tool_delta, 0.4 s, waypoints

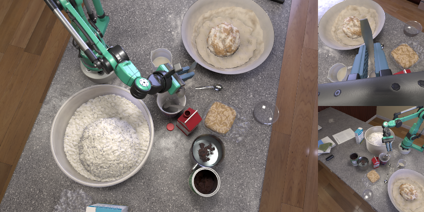R 79 687 303, 70 55 47, 57 -3 -82, 10. Camera 959, 0 96 29, 100 0 0

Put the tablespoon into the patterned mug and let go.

R441497538500498501490
